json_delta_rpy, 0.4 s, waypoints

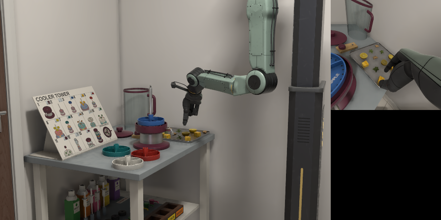R 452 -237 111, 18 5 -98, 21 -98 -1, 18, tips 19 30 149, 20 82 150, 8 52 89, -13 48 80. Camera -238 1842 548, 35 -92 -17, -93 -36 -1

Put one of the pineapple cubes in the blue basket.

{"arm": {"position": {"x": -26.0, "y": -19.2, "z": -39.6}, "rotation": {"roll": -1.2, "pitch": 4.6, "yaw": -11.9}, "thumb": {"thumb_x": 0.8, "thumb_y": -0.4, "thumb_z": 0.0}, "index": {"index_x": -0.2, "index_y": -0.3, "index_z": -0.1}, "middle": {"middle_x": 0.0, "middle_y": 0.0, "middle_z": -0.3}, "ring": {"ring_x": 0.0, "ring_y": 0.1, "ring_z": -0.3}}}
